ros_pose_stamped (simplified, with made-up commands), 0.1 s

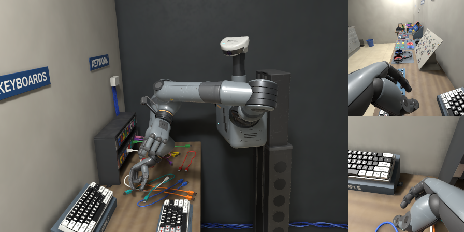R 547 155 57, 16 51 -84, 93 -37 -5, 9, tips 25 28 124, 25 64 124, 6 44 75, -13 40 67. L 507 381 291, 54 6 -84, 10 -100 0, 9, tips 25 -28 124, 25 -64 125, 6 -43 75, -13 -40 67. Base. Camera 496 1381 674, -10 -96 -25, -99 11 -5
right_pose: {position: {x: 0.5466, y: 0.1551, z: 0.0566}, orientation: {x: -0.798, y: -0.534, z: -0.216, w: 0.177}}
right_gripper: {position: 0.0094}
right_thumb: {thumb_x: 0.0251, thumb_y: 0.0280, thumb_z: 0.1241}
right_index: {index_x: 0.0250, index_y: 0.0639, index_z: 0.1244}
right_middle: {middle_x: 0.0056, middle_y: 0.0439, middle_z: 0.0749}
right_ring: {ring_x: -0.0131, ring_y: 0.0404, ring_z: 0.0670}
left_pose: {position: {x: 0.5073, y: 0.3810, z: 0.2906}, orientation: {x: -0.957, y: -0.047, z: -0.285, w: 0.015}}
left_gripper: {position: 0.0090}
left_thumb: {thumb_x: 0.0252, thumb_y: -0.0284, thumb_z: 0.1244}
left_index: {index_x: 0.0251, index_y: -0.0643, index_z: 0.1246}
left_middle: {middle_x: 0.0056, middle_y: -0.0435, middle_z: 0.0746}
left_ring: {ring_x: -0.0131, ring_y: -0.0403, ring_z: 0.0668}
base: {forward: 0.0000, left: 0.0000, turn_left: 0.000}

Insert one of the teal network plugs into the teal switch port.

right_pose: {position: {x: 0.5474, y: 0.1548, z: 0.0559}, orientation: {x: -0.798, y: -0.532, z: -0.220, w: 0.176}}
right_gripper: {position: 0.0097}
right_thumb: {thumb_x: 0.0252, thumb_y: 0.0281, thumb_z: 0.1240}
right_index: {index_x: 0.0256, index_y: 0.0642, index_z: 0.1240}
right_middle: {middle_x: 0.0056, middle_y: 0.0442, middle_z: 0.0751}
right_ring: {ring_x: -0.0130, ring_y: 0.0406, ring_z: 0.0670}
left_pose: {position: {x: 0.5068, y: 0.3806, z: 0.2909}, orientation: {x: -0.957, y: -0.046, z: -0.285, w: 0.015}}
left_gripper: {position: 0.0086}
left_thumb: {thumb_x: 0.0254, thumb_y: -0.0286, thumb_z: 0.1247}
left_index: {index_x: 0.0251, index_y: -0.0651, index_z: 0.1241}
left_middle: {middle_x: 0.0056, middle_y: -0.0434, middle_z: 0.0746}
left_ring: {ring_x: -0.0130, ring_y: -0.0404, ring_z: 0.0667}
